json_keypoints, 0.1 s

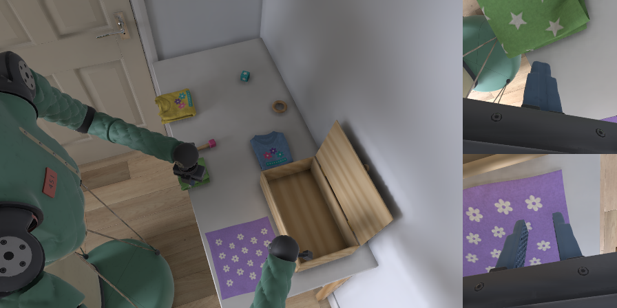R 686 -277 851, 0 0 -100, 0 -100 0, 31. L 487 128 847, 1 1 -100, 82 -57 0, 0. Base. Camera 451 -537 2155, 14 49 -86, 96 -29 -1
{"right": {"points": [686.5, -277.4, 971.1, 686.5, -251.3, 851.2, 686.3, -302.8, 851.0]}, "left": {"points": [486.3, 126.9, 967.3, 495.1, 122.0, 847.3, 478.7, 133.3, 847.3]}, "base": [0.0, 0.0, 0.000]}

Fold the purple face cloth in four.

{"right": {"points": [687.4, -280.7, 966.2, 687.5, -254.6, 846.3, 687.3, -306.0, 846.2]}, "left": {"points": [489.0, 88.1, 976.1, 502.9, 77.7, 856.1, 476.2, 100.2, 856.1]}, "base": [0.0, -0.2, 0.000]}
